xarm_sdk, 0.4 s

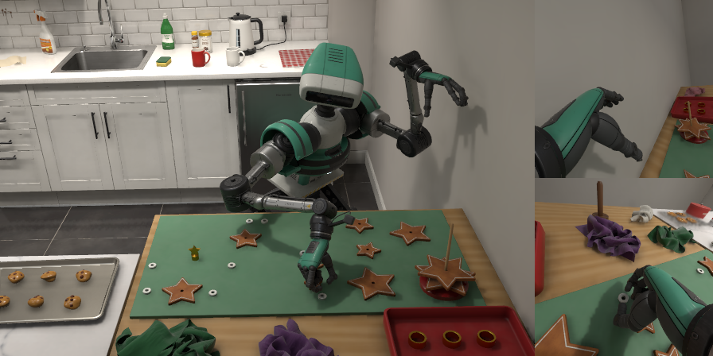R 566 -563 37, 43 -1 -90, 0 -100 0, 13, tips 17 27 105, 18 67 106, 6 44 71, -10 40 63, -21 39 57. L 546 3 391, 51 -38 -77, -84 -6 -53, 96, tips 15 12 123, 21 -106 124, 4 -106 125, -12 -107 122, -28 -104 102. Base. Camera 1371 -1542 1093, -63 61 -49, 70 71 -3
right.set_servo_cartesian([566.2, -562.7, 37.4, 179.7, -25.2, -0.1])
right.set_gripper_position(116)
right.move_thumb(16.9, 27.0, 104.9)
right.move_index(17.6, 66.8, 105.9)
right.move_middle(6.2, 43.6, 70.8)
right.move_ring(-9.7, 40.0, 62.6)
right.move_little(-20.9, 39.0, 56.7)
left.set_servo_cartesian([546.0, 3.5, 391.0, -145.4, -20.9, -99.6])
left.set_gripper_position(850)
left.move_thumb(15.2, 12.0, 123.1)
left.move_index(21.1, -105.7, 124.2)
left.move_middle(4.0, -106.3, 125.3)
left.move_ring(-12.5, -106.9, 121.5)
left.move_little(-28.1, -104.4, 102.2)
base.move(0.0, 0.0, 0.0)

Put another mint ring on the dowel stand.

right.set_servo_cartesian([566.5, -562.2, 37.9, 179.7, -25.1, 0.0])
right.set_gripper_position(196)
right.move_thumb(16.6, 20.9, 106.8)
right.move_index(16.7, 73.4, 108.1)
right.move_middle(6.2, 43.7, 74.0)
right.move_ring(-9.7, 40.2, 66.3)
right.move_little(-21.1, 38.9, 59.9)
left.set_servo_cartesian([546.0, 3.7, 391.0, -145.4, -20.9, -99.6])
left.move_thumb(15.1, 12.0, 123.1)
